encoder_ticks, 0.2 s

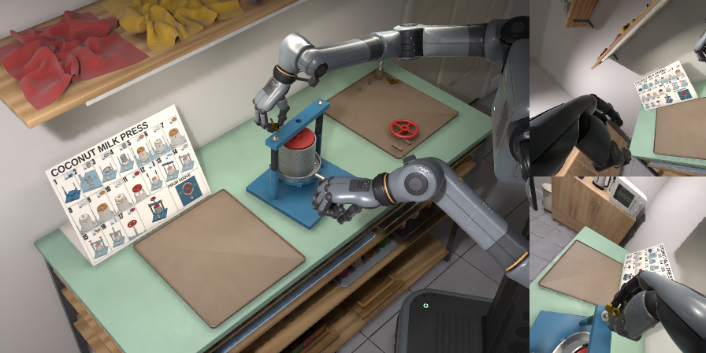R joints 68 29 -49 74 62 -76 12, 689 -23 1087, -14 -11 -98, 77 61 -18, 12, tips 17 31 123, 25 61 125, 6 59 124, -14 42 56. L joints -25 72 39 137 61 -62 33, 490 399 1232, 34 0 -94, -94 0 -34, 24, tips 17 -18 124, 26 -74 125, 6 -44 75, -13 -40 66. Torso joints 754. Base. Camera 430 1316 2236, 15 -70 -70, -98 -21 0
2818,2374,1486,2887,2757,1188,2188,12,17,31,123,25,61,125,6,59,124,-14,42,56,1769,2862,2490,3611,2741,1346,2419,24,17,-18,124,26,-74,125,6,-44,75,-13,-40,66,754,0,0,2048

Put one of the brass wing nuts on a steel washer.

2809,2356,1476,2864,2743,1215,2182,0,19,47,119,24,53,122,6,55,122,-13,42,56,1769,2862,2491,3613,2741,1345,2421,24,17,-18,124,25,-73,125,6,-44,75,-13,-40,66,754,0,0,2048
